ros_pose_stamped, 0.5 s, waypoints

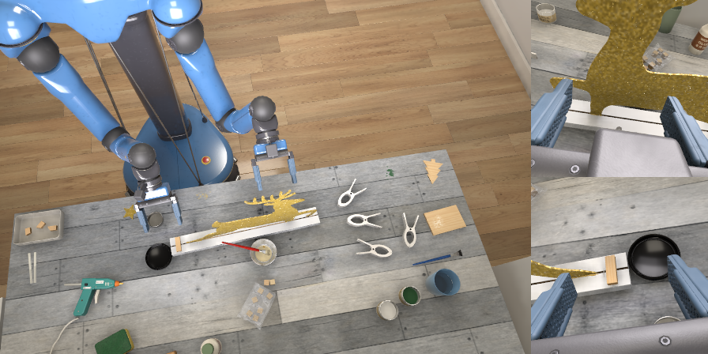R 575 57 115, 77 7 -64, 6 -100 -3, 94. L 532 421 206, 90 5 -42, 6 -100 0, 94. Camera 928 331 1233, -38 5 -92, 16 99 -1
right_pose: {position: {x: 0.5753, y: 0.0571, z: 0.1154}, orientation: {x: -0.905, y: -0.023, z: -0.423, w: 0.026}}
right_gripper: {position: 0.0940}
left_pose: {position: {x: 0.5317, y: 0.4214, z: 0.2057}, orientation: {x: -0.843, y: -0.025, z: -0.537, w: 0.015}}
left_gripper: {position: 0.0939}

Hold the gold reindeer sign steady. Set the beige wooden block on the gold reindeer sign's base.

finished: true
